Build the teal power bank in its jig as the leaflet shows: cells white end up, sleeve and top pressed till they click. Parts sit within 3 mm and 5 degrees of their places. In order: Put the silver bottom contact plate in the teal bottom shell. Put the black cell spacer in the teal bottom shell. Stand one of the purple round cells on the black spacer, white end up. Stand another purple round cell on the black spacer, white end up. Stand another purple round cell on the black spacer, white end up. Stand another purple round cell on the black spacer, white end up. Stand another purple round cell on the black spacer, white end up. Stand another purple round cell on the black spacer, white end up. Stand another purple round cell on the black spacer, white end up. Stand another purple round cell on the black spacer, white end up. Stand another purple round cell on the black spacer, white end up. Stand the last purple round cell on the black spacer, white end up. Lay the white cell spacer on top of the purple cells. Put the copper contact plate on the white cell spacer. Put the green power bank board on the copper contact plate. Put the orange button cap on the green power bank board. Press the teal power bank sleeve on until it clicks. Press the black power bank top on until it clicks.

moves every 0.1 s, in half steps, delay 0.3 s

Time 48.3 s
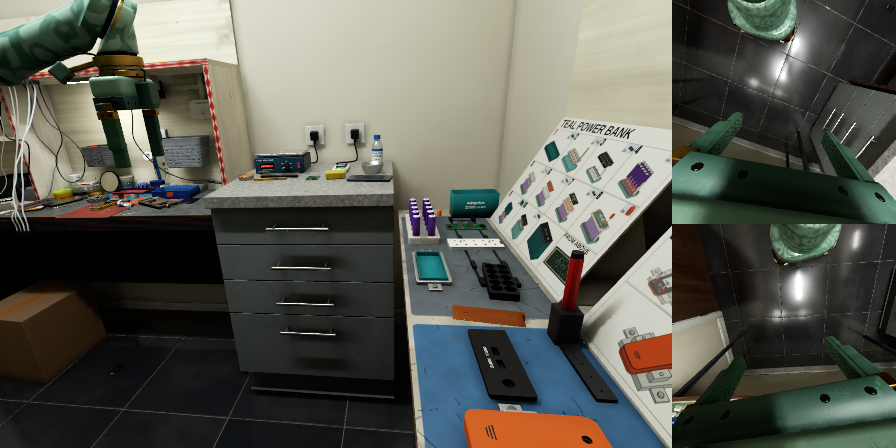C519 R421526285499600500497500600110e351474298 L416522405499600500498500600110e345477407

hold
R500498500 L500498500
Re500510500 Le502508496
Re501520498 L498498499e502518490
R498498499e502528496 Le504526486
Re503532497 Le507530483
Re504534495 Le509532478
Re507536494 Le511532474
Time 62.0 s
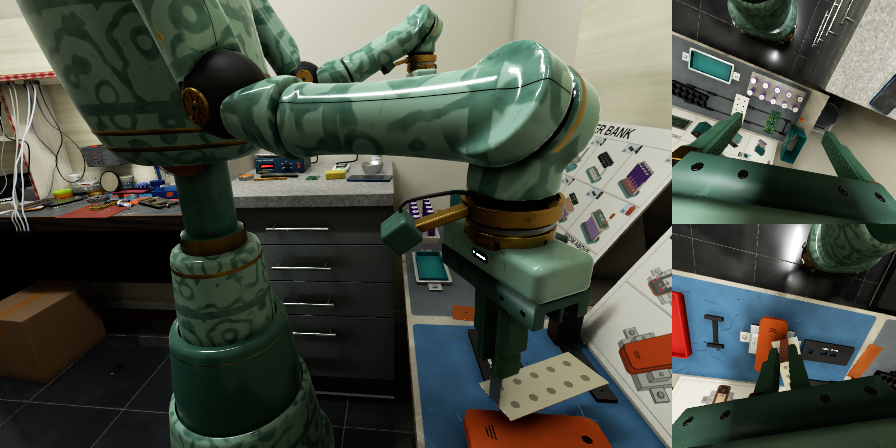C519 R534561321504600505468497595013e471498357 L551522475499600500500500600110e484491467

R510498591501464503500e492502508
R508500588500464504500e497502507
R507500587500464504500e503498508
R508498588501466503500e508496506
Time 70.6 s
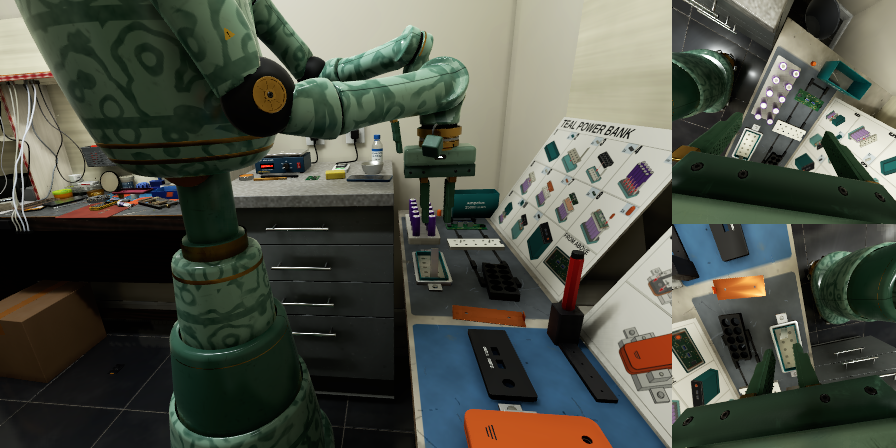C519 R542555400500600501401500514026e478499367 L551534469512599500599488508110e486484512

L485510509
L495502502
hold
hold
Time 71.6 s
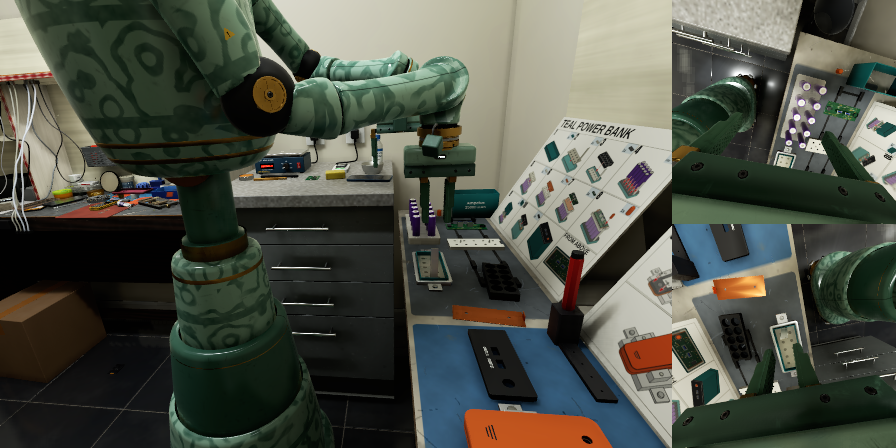C519 R542555400500600501401500514026e478499367 L539544476500600500599500487110e483479521

Re512530488 Le509518510
Re513534486 Le509520510
Re515534485 Le509522510
Re518534484 Le511522509
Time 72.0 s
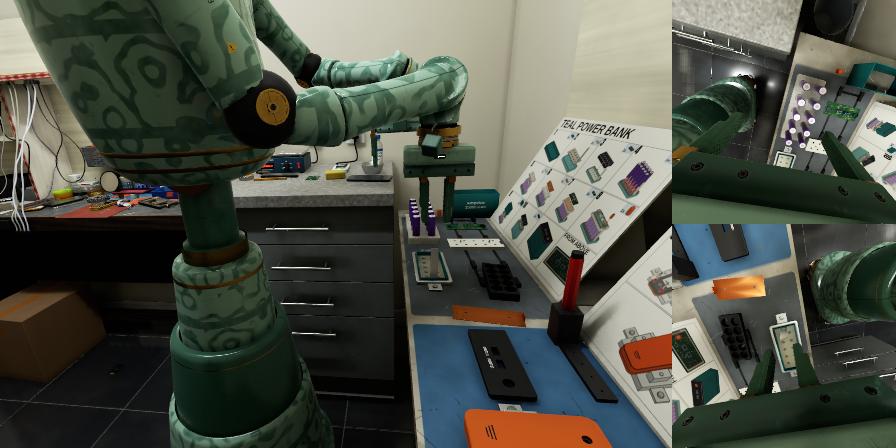C519 R542555400500600501401500514026e479504366 L539544476500600500599500487110e484481523

Re520534484 Le511522509
Re523534481 L498498499e513522510
Re524534480 Le513522510
Re526530480 Le513522510
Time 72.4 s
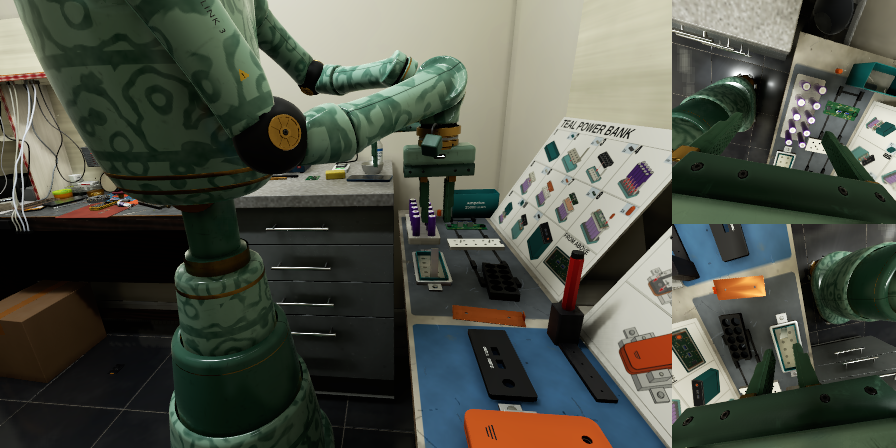C519 R542555400500600501401500514026e482511362 L539544476501600500599499487110e486486525

R498500499e525526482 L500500500e512518507
Re522522483 Le512516507
Re519518486 L498502499e509514504
R500502500e515512489 Le507510503
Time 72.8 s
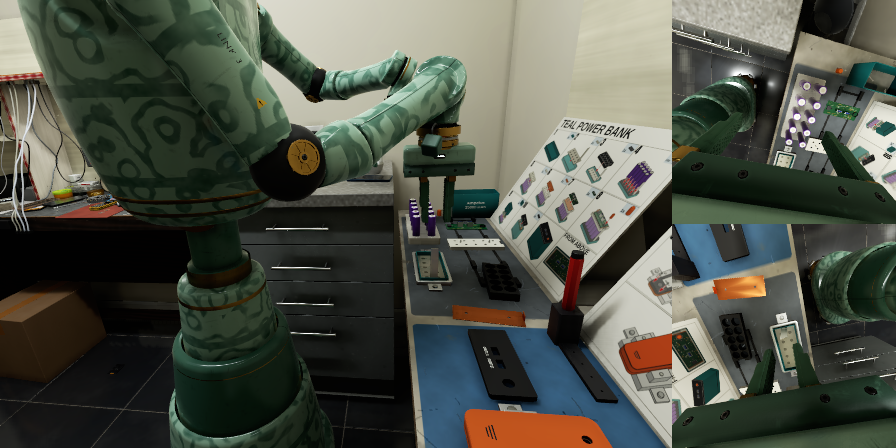C519 R542555400500600501401500514026e487519358 L539543476501600500599499487110e488491528

Re509508493
hold
hold
hold
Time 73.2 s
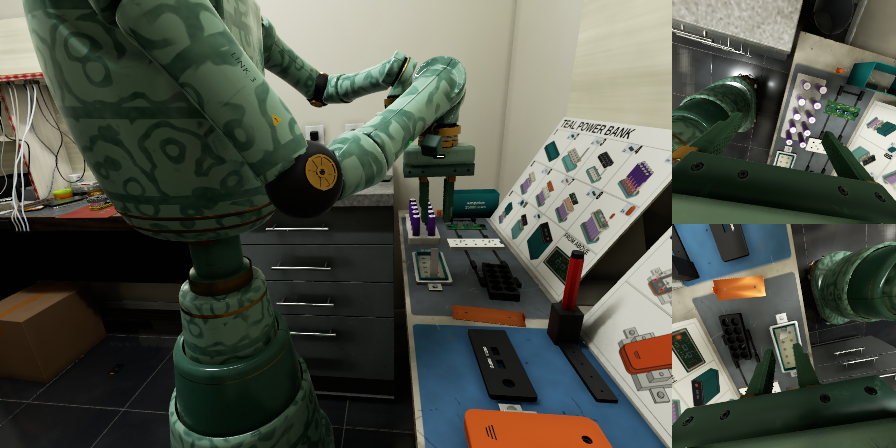C519 R542555400500600501401500514026e491523355 L539544476500600500599500487110e490494529

B502500500
B506500499
B511501499
B517501498
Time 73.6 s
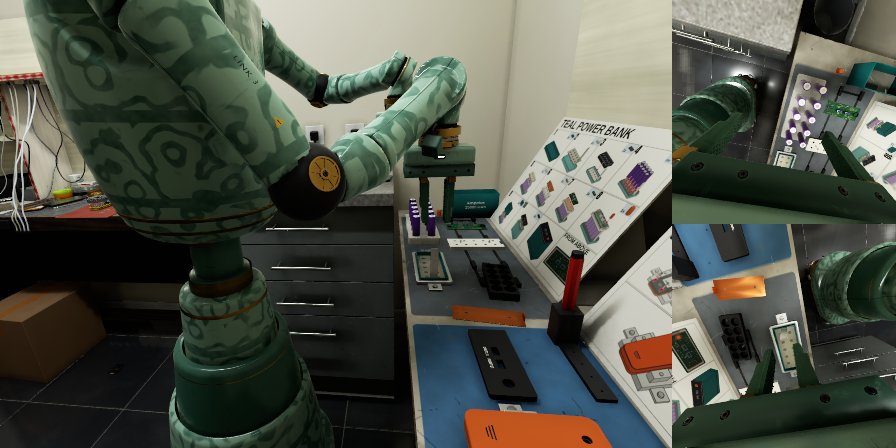C519 R542555400500600501401500514026e491523354 L539544476500600500599500487110e491494530

B521501497
B523501497
B525501497
B525501497
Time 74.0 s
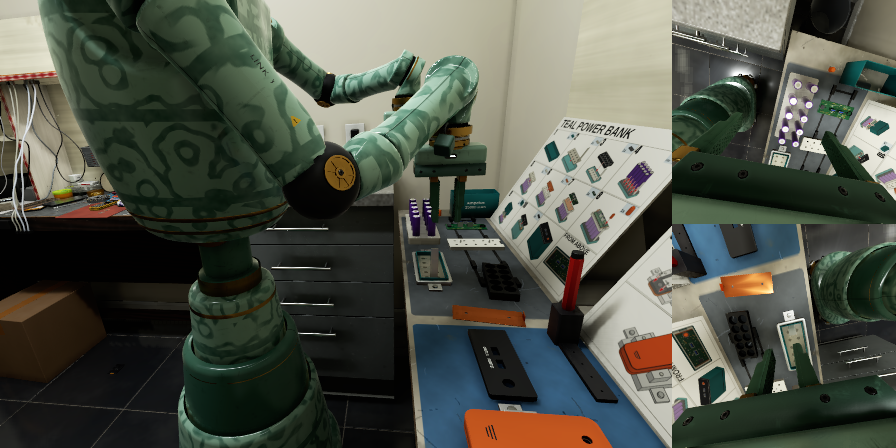C519 R548555400500600501401500514026e496523354 L545544476500600500599500487110e496494530

B523501498
B520501498
B515500498
B510500499
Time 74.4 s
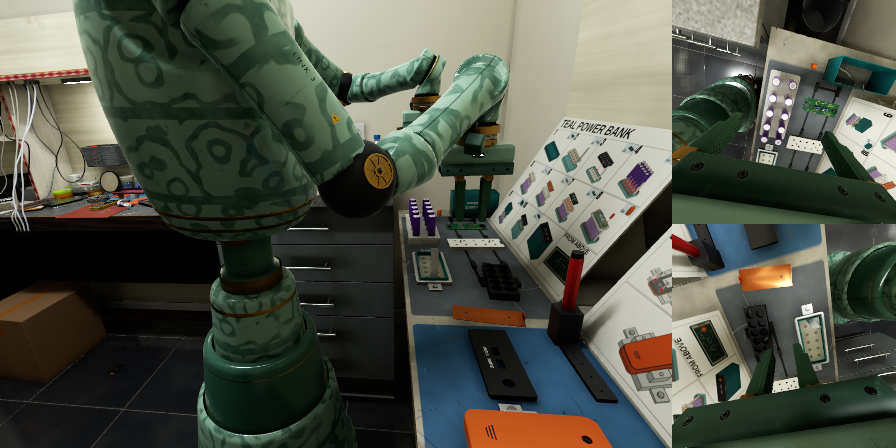C519 R559555399500600501401500515026e506523354 L557544475500600500599500486110e507494529

hold
hold
hold
hold
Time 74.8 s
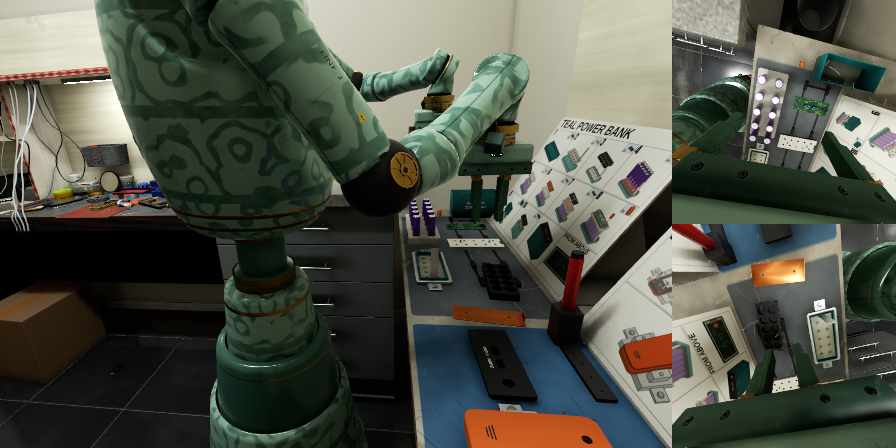C519 R564555399500600501401500515026e512523354 L563544475500600500599500485110e515494529

hold
R505516498500502500510
R513532495500506500522
R518550493500508500500
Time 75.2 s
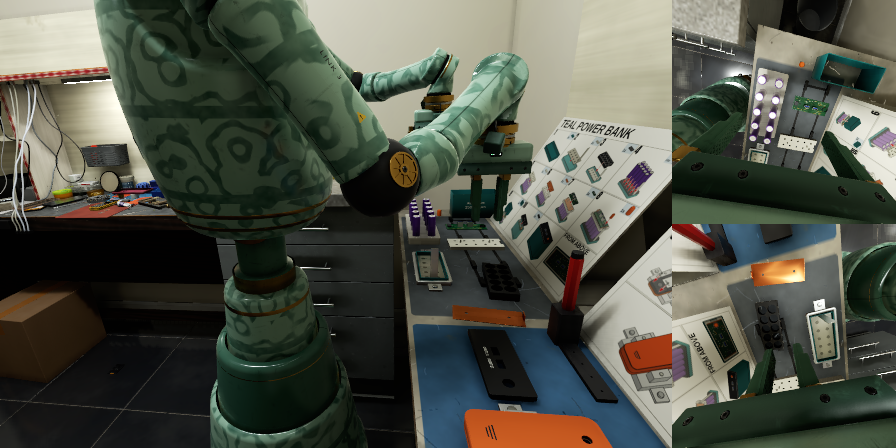C519 R564555399500600501401500515026e513523354 L563544475500600500599500485110e515494529

R521562491498510499514
R523568492499510497500e479508535
R521566491501508498500
R514548493501506498500
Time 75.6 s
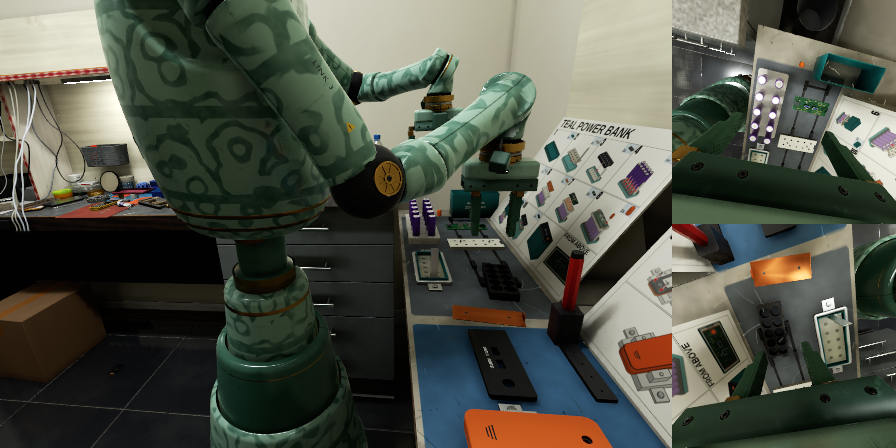C519 R567564398499600501402499520061e509525359 L562544475500600500599500485110e515494529

R505530498
R503516499
R501506498498502499503
R500502500
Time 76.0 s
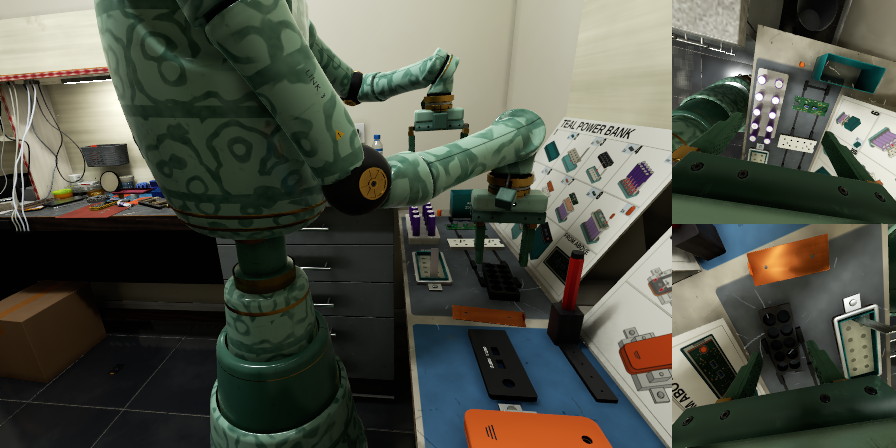C519 R571576396499600501403499525062e506526366 L563544475500600500599500485110e515494529

hold
hold
hold
hold
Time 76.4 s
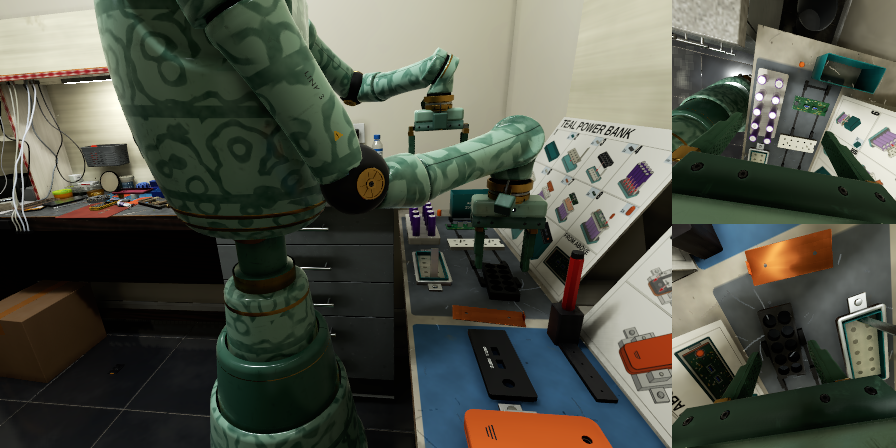C519 R571578396500600500403500526065e506526367 L562544475500600500599500485110e515494529

R500512500
R502524501
R502522501500498500500
R501516498
R501510498
R498506499500500500472
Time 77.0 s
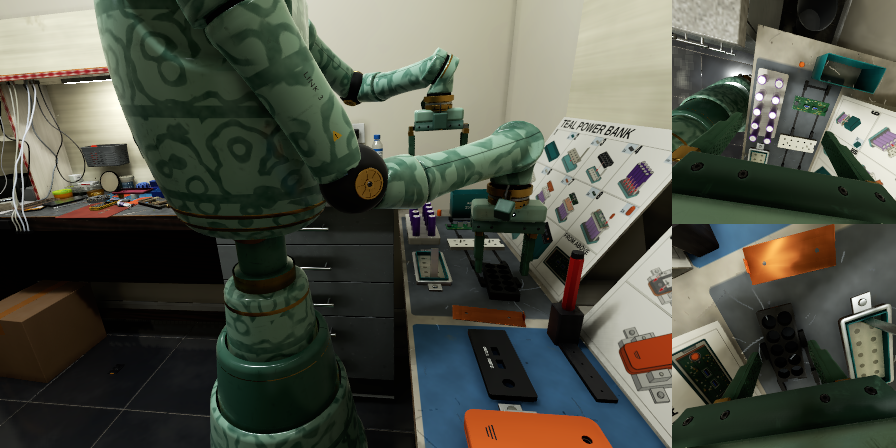C519 R571581397499600500403500526065e505526368 L562544475500600500599500485110e515494529

hold
hold
hold
R500496500
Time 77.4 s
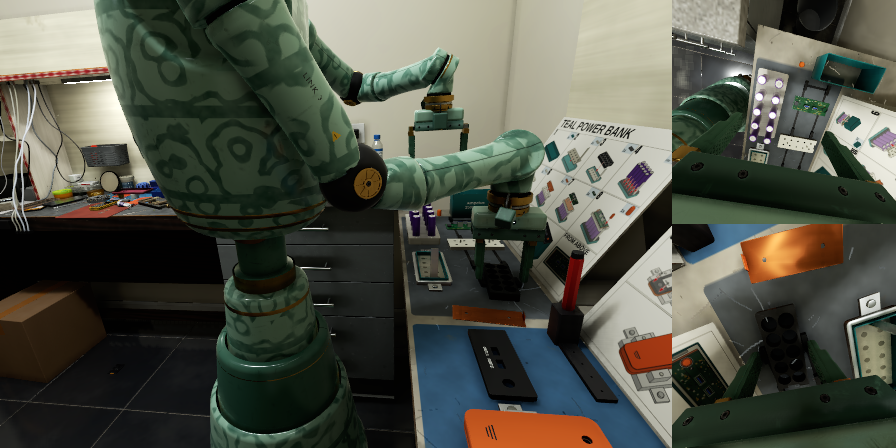C519 R572584396499600500403499525050e505526369 L562544475500600500599500485110e515494529

R500476500
R500452500e508500482
R500426500500496500500e518496468
R497408503500486500500e530490459
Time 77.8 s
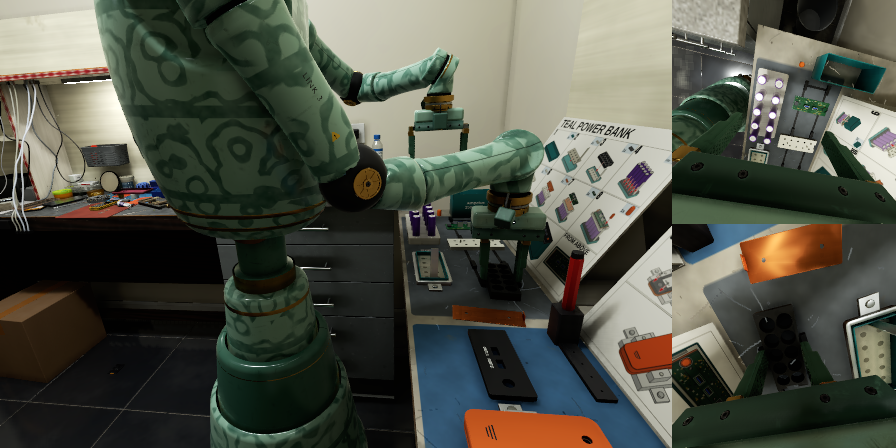C519 R571583396499600500403499525046e505526369 L562544475500600500599500485110e515494529

R488414508500466500500e535484454
R485434511499450502500
R483462515499440502500
R481488514500438500500
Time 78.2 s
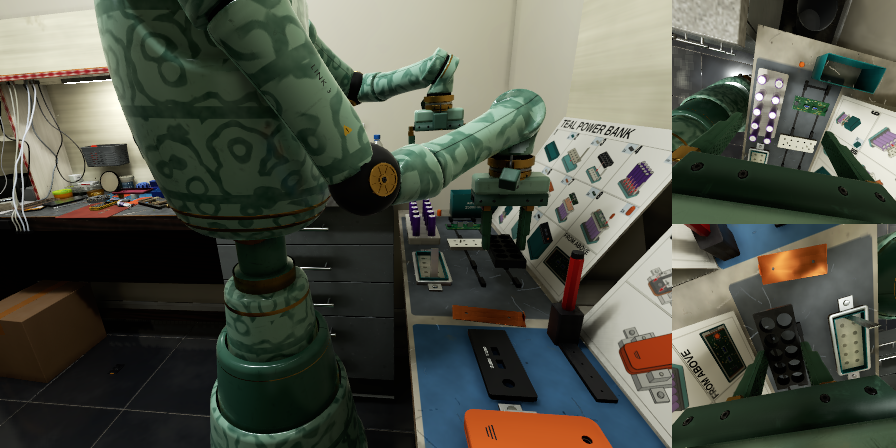C519 R571566397501600500402501517046e509525363 L562544475500600500599500485110e515494529

R482498512500438500500
R483498515500438500500
R483498515501436498500e496504498
R483498515501438498500e490506502
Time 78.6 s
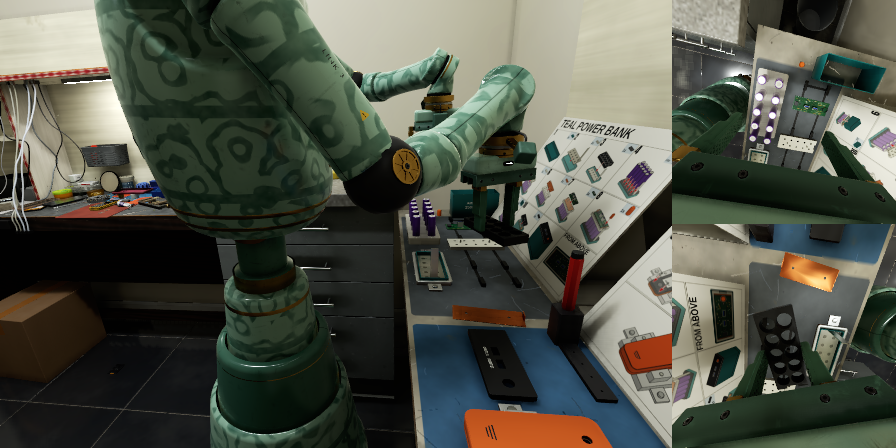C519 R567559400501600500404501472046e513523356 L563544475500600500599500485110e515494529

R483500515501438498500e492504503
R483500515501438498500e493504501
R481500514501438498500e491506505
R481498514501438498500e495504502
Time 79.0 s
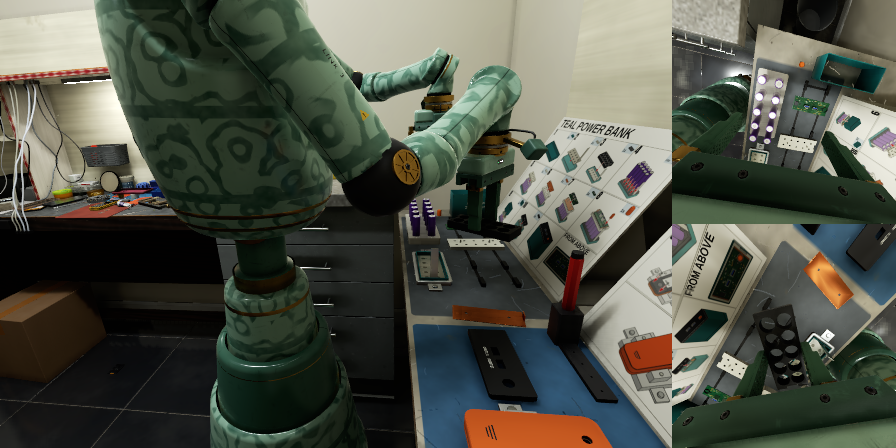C519 R564559403502600501428502431046e513523354 L562544475500600500599500485110e515494529

R483498515501438498500e495504502
R483500515500438500500e494504504
R480500516500438500500e497504503
R481498514501438498500e496502500
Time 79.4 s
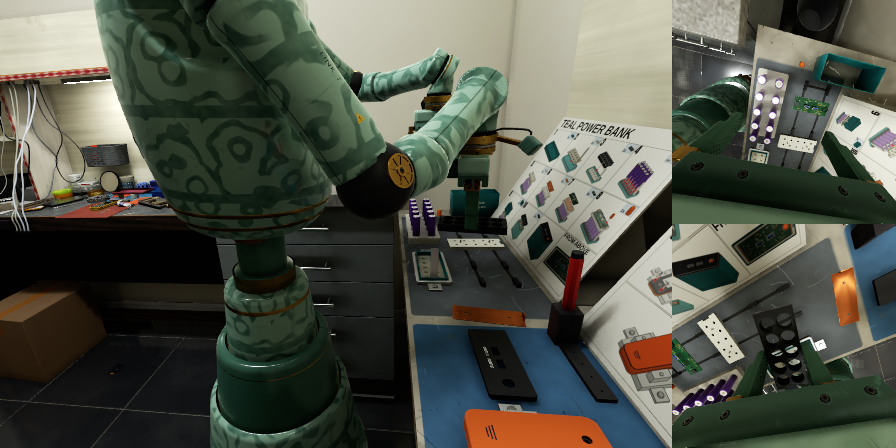C519 R560559406503600503468503405046e511524355 L562544475500600500599500485110e515494529

R481498514503438499500e495502502
R481500514502438501500e495504507
R480500516502438501500e494504508
R481500514500438500500e498500504
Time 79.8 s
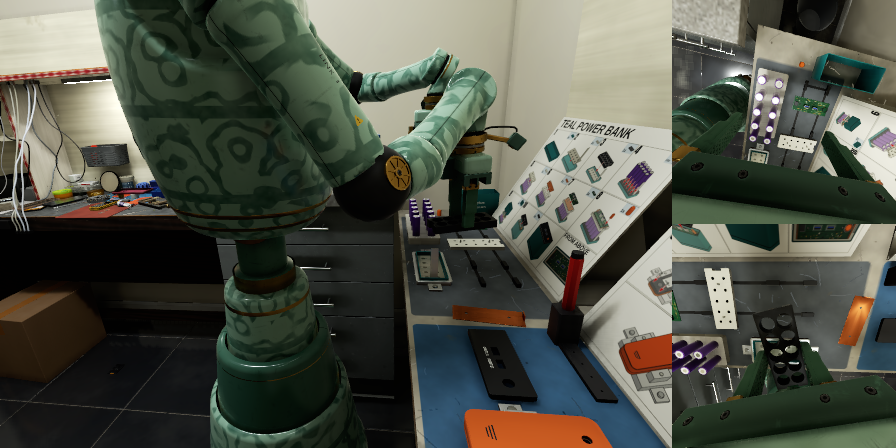C519 R556559410502600504516504401046e510525355 L563544475500600500599500485110e515494529

R481500514500438500500e501498503
R483498515502438501500e501500503
R481498514502438501500e500500506
R481502514502438501500e500500504
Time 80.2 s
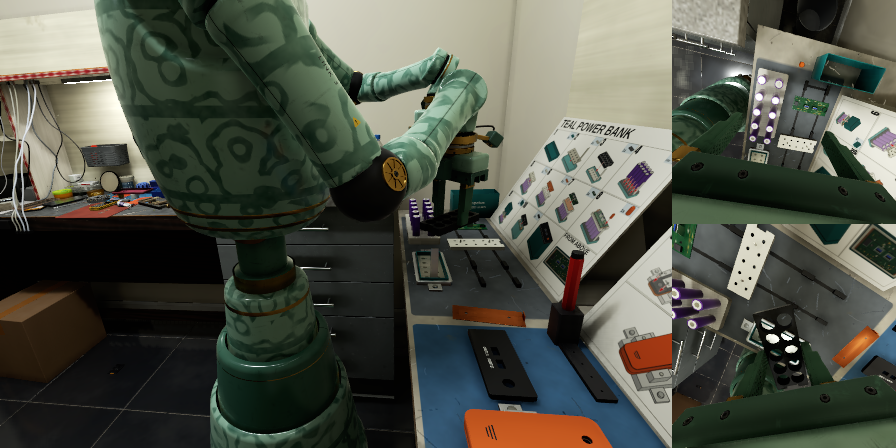C519 R552559413499600505560505420046e509525356 L562544475500600500599500485110e515494529

R481516514502438501500e491504511
R484534513502440501500e475514522
R487556510500456500500e453522534
R491570505500474500500e442524539
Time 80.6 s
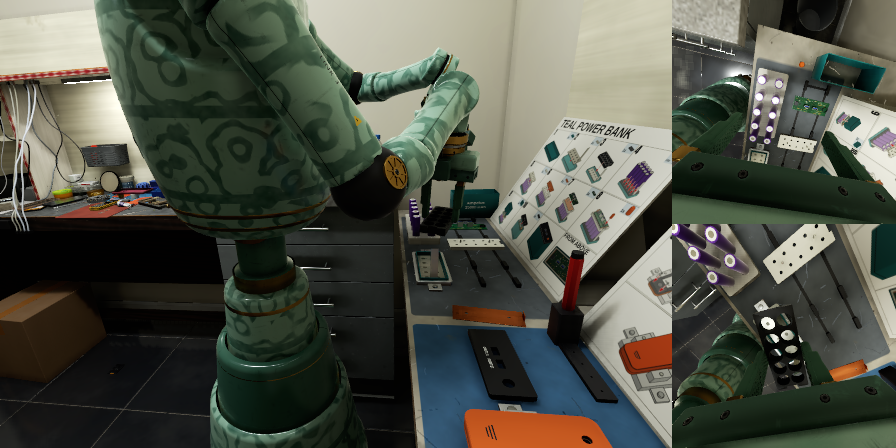C519 R548560416496600505590506457046e509525357 L562544475500600500599500485110e515494529

R495556502500488500500e454516533
R498538499e469510522
R500520500e482504512
R500510500
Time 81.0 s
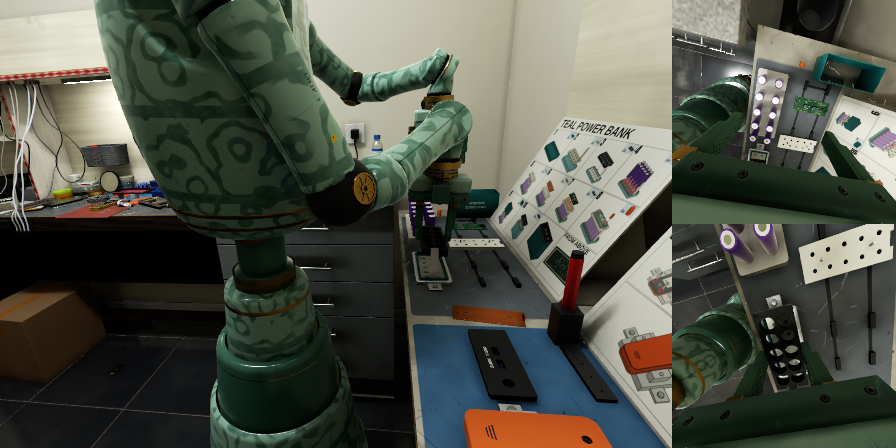C519 R545573418493600505599508485046e501529364 L562544475500600500599500485110e515494529

hold
hold
hold
R498500499500498500500
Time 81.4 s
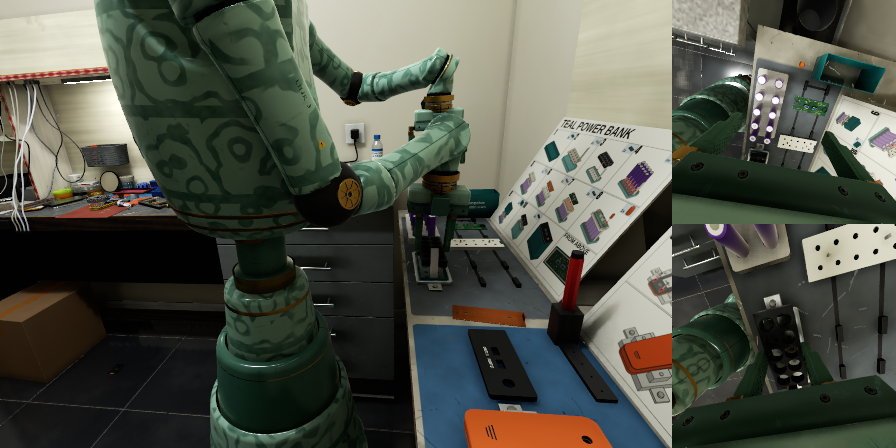C519 R545577418493600504599507485046e496530367 L562544475500600500599500485110e515494529

hold
R500498500
hold
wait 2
R499500497
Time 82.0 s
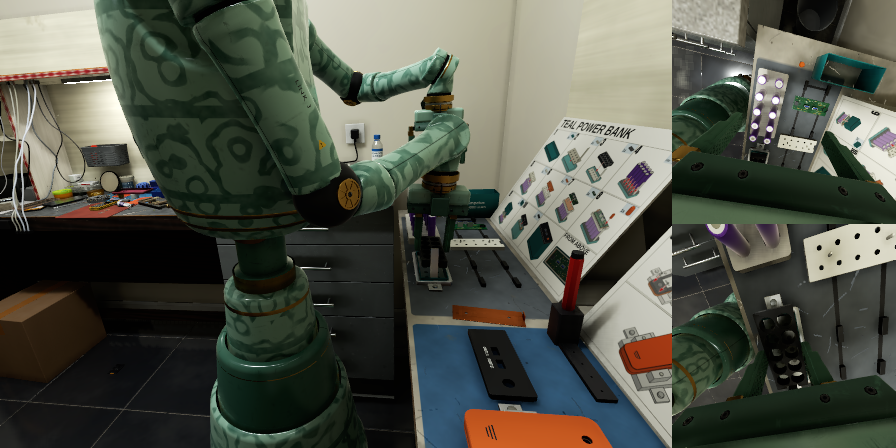C519 R545577418493600504599507486046e496530367 L562544475500600500599500485110e515494529

R499500493
R498500490
R496502490
R498504490
R499504493
R496506494
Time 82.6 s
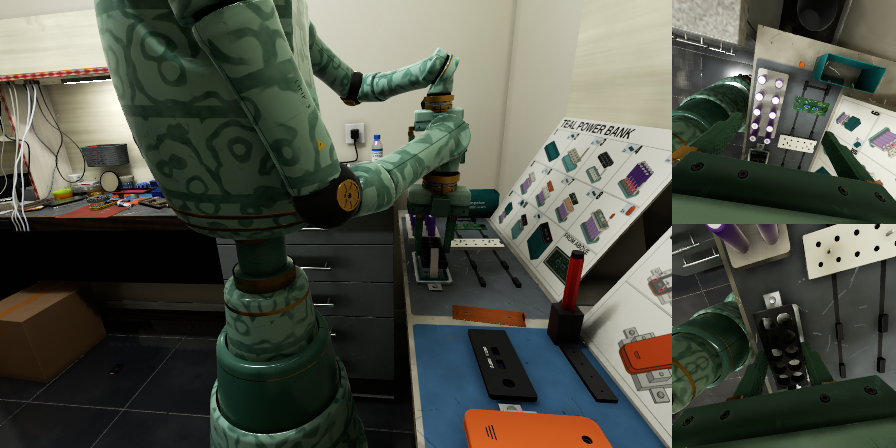C519 R545577417493600505599507486046e496530366 L562544475500600500599500485110e515494529

R496508494
R498510495
R499510497
R501506498
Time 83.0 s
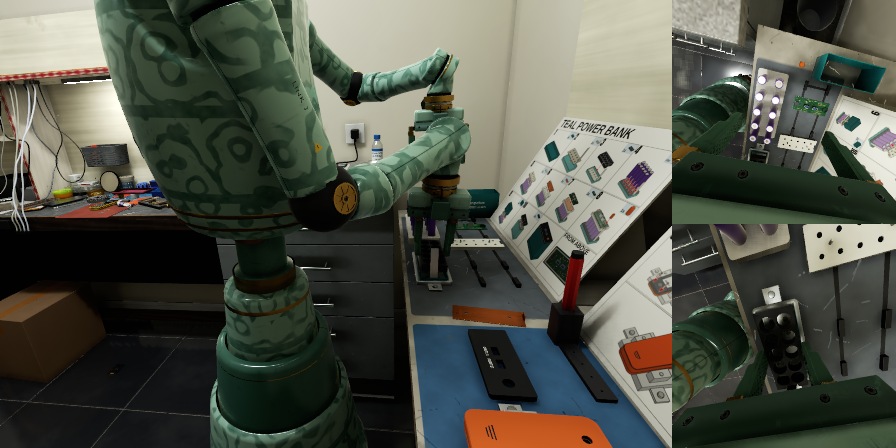C519 R545578415493600504599507486046e495531365 L562544475500600500599500485110e515494529

R502502496
R502504496499500497500
R501506498495500491500
R500506500493500491500
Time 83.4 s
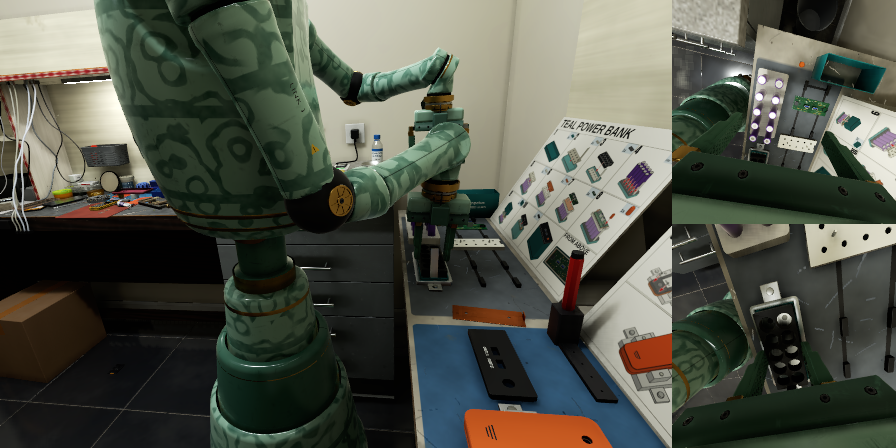C519 R545580415493600504599507486046e494531365 L562544475500600500599500485110e515494529

R500510500494500493500
R499512502495500496500
hold
R500500500
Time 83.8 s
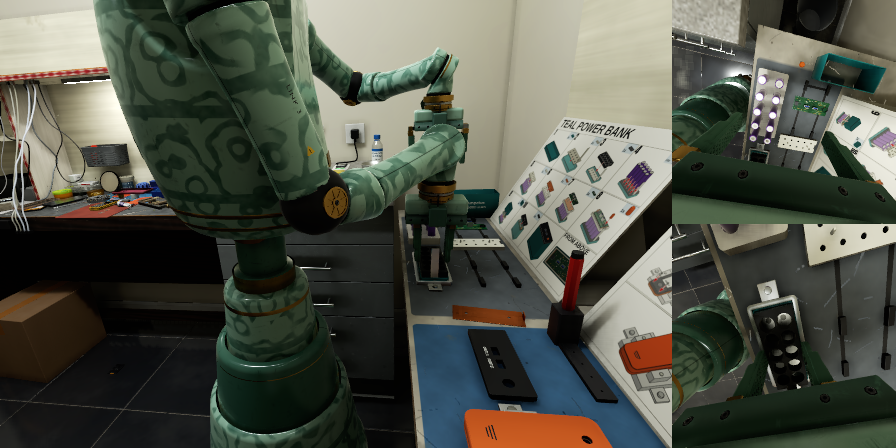C519 R545581414497600503599503486046e492532365 L562544475500600500599500485110e515494529

hold
hold
R500500500500500500511
hold
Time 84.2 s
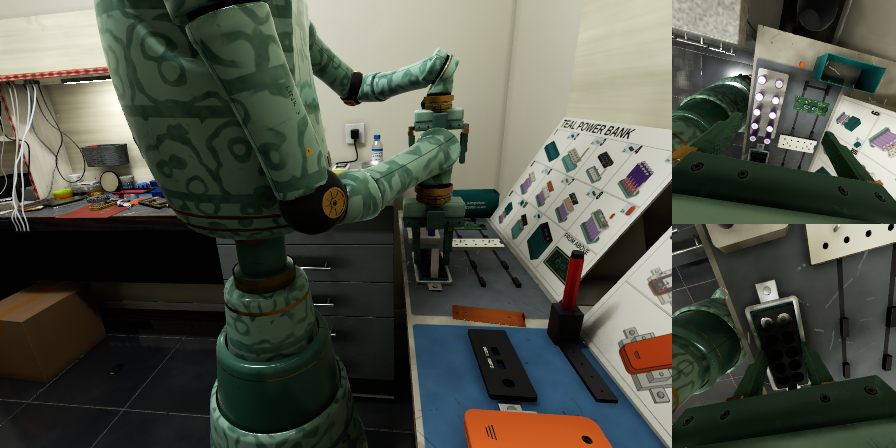C519 R545582414500600500599500486046e492532366 L562544475500600500599500485110e515494529

hold
hold
R499496497 L497500497500500500487
R498484490 L494508484
